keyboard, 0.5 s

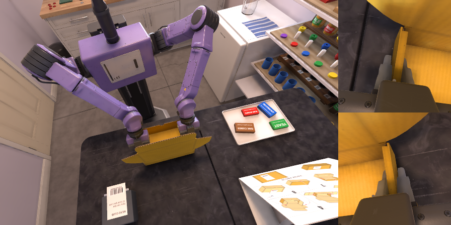R -173 731 209, 13 84 -52, -97 0 -24, 13. L 55 734 267, 13 85 -52, -97 0 -24, 13. Base. Camera 760, -6 85 52, 100 7 0

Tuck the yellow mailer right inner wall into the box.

R> a1 f3 z15 L> x5
